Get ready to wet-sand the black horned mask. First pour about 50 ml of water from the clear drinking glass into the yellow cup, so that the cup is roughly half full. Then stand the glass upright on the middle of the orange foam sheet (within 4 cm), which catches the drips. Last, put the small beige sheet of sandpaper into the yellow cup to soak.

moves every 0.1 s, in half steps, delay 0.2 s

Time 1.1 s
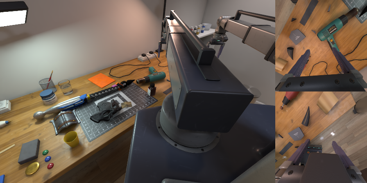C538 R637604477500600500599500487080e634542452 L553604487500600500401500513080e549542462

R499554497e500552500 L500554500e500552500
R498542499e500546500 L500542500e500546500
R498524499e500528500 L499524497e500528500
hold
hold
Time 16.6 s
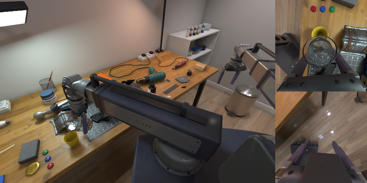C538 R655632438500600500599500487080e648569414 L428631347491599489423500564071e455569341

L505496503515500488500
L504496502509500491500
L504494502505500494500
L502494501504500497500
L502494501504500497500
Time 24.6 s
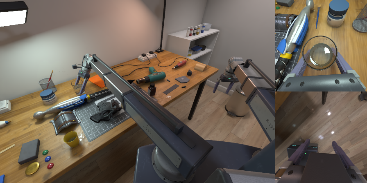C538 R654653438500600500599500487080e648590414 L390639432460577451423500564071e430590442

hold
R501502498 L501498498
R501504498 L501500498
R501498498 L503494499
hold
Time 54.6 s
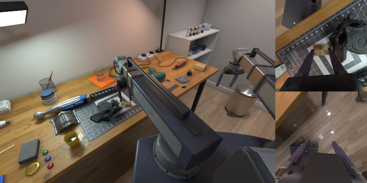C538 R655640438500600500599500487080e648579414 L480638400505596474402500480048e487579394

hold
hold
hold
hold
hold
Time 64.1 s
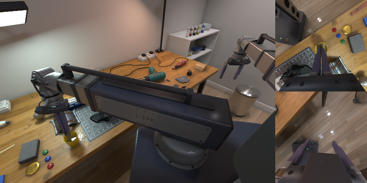C538 R654623438500600500599500487080e648562414 L420622336504597477402500481002e440562340

R502550501e500550500 L502548501e497550501
R501534498e500534500 L502532501e497534501
hold
hold
L500496500
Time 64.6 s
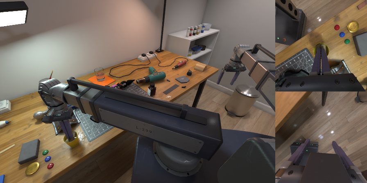C538 R654634438500600500599500487080e648572414 L420633336504597477402500481002e440572340

R502498501
hold
hold
R500500500
L500500500
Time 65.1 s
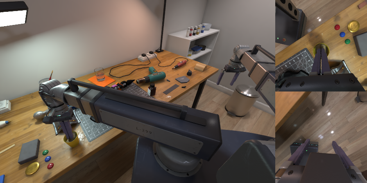C538 R654634438500600500599500487080e648571414 L420632336504597477402500481002e440571340

R500502500 L500502500
R500504500 L500504500
R500506500 L502506501
R500508500 L502506501
R502508501 L502508501
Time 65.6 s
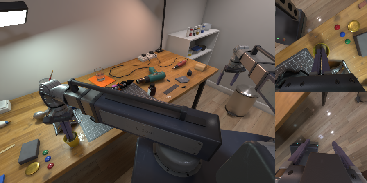C538 R654635438500600500599500487080e648572414 L420633336504597477402500481002e440572340

R502510501 L501508498
R502510501 L501510498
R500510500 L501510498
R500510500 L500510500
R500510500 L500508500
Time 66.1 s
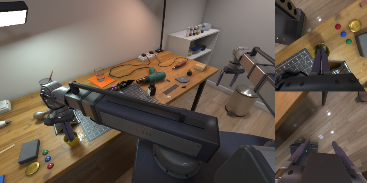C538 R654637438500600500599500487080e648575414 L420635336504597477402500481002e440575340

R501510498 L500508500
R501508498 L502508501
R502508501 L502508501
R502506501 L502506501
R502506501 L500504500
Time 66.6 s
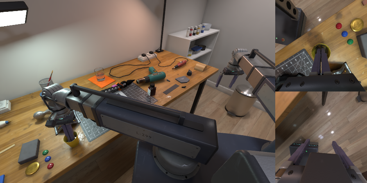C538 R654639438500600500599500487080e648577414 L420638336504597477402500481002e440577340

L500502500
R500502500 L500502500
hold
hold
hold
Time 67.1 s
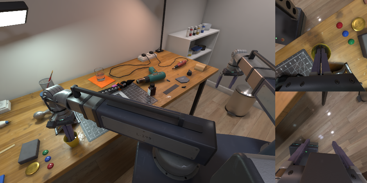C538 R654641438500600500599500487080e648578414 L420639336504597477402500481002e440578340

L500498500500500500511
hold
hold
hold
hold
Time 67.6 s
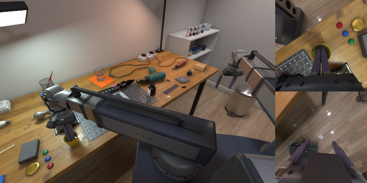C538 R654641438500600500599500487080e648578414 L420639336504597477402500481008e440578340

hold
hold
R500490500e500492500 L502490501e498492499
R500476500e500476500 L502474501e498476499
R500458500e500460500 L503456499e497460501
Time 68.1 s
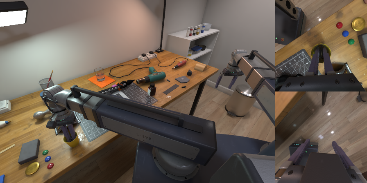C538 R654641438500600500599500487080e648578414 L420639336504597477402500481013e440578340

R503442499e500452500 L501442498e496452503
R503432499e500448500 L500430500e496448507
R502434501e500448500 L500432500e495448506
R500434500e500448500 L500434500e496448503
R500434500e500448500 L501436498e498448499
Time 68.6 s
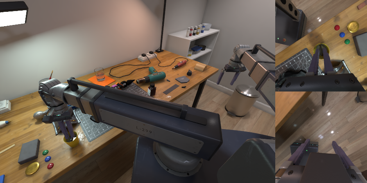C538 R655631438500600500599500487080e648567414 L420629336505597476402500481013e440567341

R500434500e500448500 L502434501e497448501
R500438500e500448500 L502440501e498448499
R500450500e500452500 L502450501e500452496
hold
R502488501
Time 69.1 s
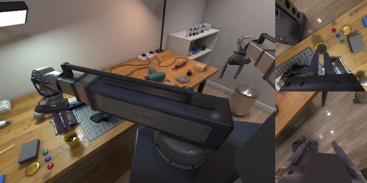C538 R654618438500600500599500487080e648554414 L420617336505597476402500481013e440554341

L500500500
hold
hold
L501498503500500500504
L500498509500500500515
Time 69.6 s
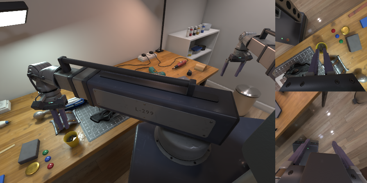C538 R654616438500600500599500488080e648553414 L420614336504597477402500481013e440553340

L498498517
L497498523500500500534
L495498531
L494498538500498500534
L491498543
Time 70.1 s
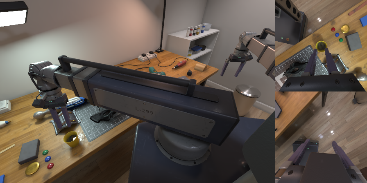C538 R654616438500600500599500487080e648553414 L419614339504597477402500481035e439553344

L492498541500500500528
L494498538
L498498530501500498513
L498498521
L498498513
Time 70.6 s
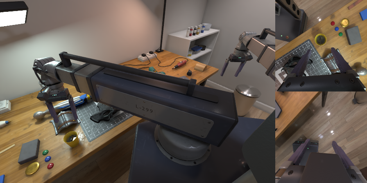C538 R654616438500600500599500487080e648553414 L417614348504597477402500481079e437553352

L499498506
hold
hold
hold
hold
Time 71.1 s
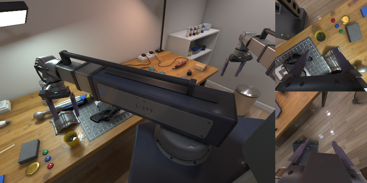C538 R654616438500600500599500487080e648553414 L417614351505597477402501481080e436553353

hold
hold
hold
hold
hold
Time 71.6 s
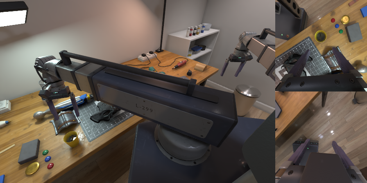C538 R654616438500600500599500487080e648553414 L417614351505597478402501481080e436553353

hold
hold
hold
hold
hold
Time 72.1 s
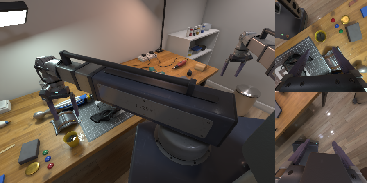C538 R654616438500600500599500487080e648553414 L417614351505597478402501481080e436553353

hold
hold
hold
hold
hold
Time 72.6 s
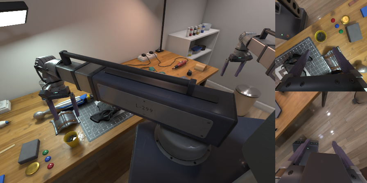C538 R654616438500600500599500487080e648553414 L417614351505597478402501481080e436553353

done
